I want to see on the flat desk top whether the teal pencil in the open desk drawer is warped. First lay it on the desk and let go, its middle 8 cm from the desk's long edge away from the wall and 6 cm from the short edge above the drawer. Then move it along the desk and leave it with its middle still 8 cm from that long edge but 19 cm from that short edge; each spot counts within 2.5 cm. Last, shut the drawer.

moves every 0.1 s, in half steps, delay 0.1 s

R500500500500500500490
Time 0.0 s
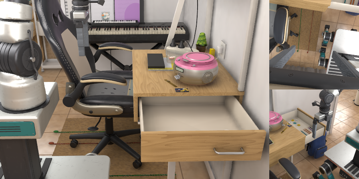C525 R444598564500600500503500400128e420486491

R514506493
R536516483500500500481
R566528468
R590538456500502500484
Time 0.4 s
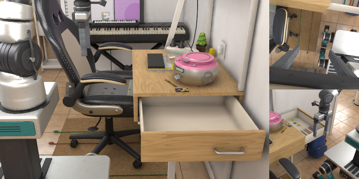C525 R447600563500600500503500400103e420486491

R609544448
R616548444500502500484
R617550442
R617550442500500500484
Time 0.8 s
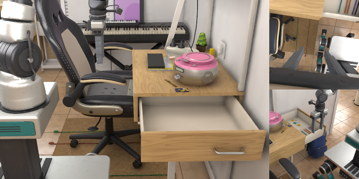C525 R465607554500600500502500400071e425487492

R617550442
R618548445501500498484
R616548444
R616548444501502498492
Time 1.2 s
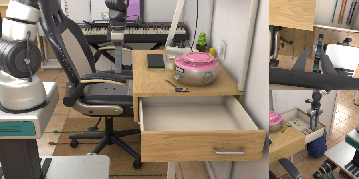C525 R484616545499600500502500400039e435490495

R617548442
R619550443
R616552444
R614556445
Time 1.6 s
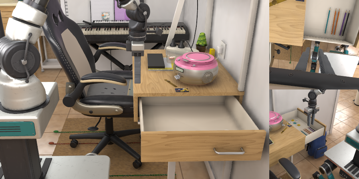C525 R504624535499600500501500400030e447495497

R607566448499502498500
R602578451
R590594458
R578606463
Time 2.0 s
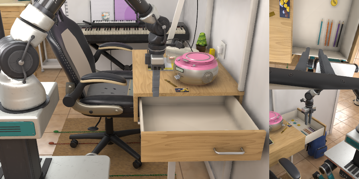C525 R522635527500600500500500400030e461504498

R559618472
R543626478
R528618487
R514600493
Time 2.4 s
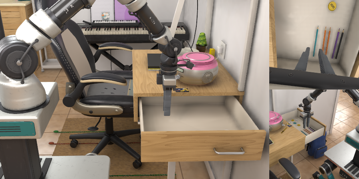C525 R532655522500600500500500400030e475518499

R507568498
hold
hold
hold
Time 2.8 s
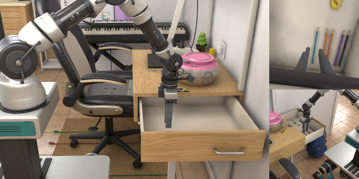C525 R533666521500600500500500400030e481527501

R500502500
R501516498
R503532497
R503542495
R503544497
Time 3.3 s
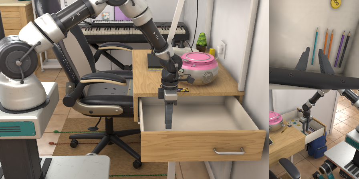C525 R534668521500600500500500400030e482529501

R502534499
R500528500
hold
R500508500
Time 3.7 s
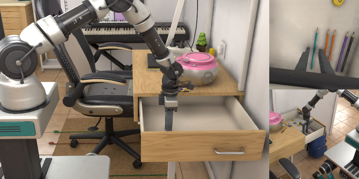C525 R534674521500600500500500400030e484533501

hold
R500500500500498500470
hold
hold
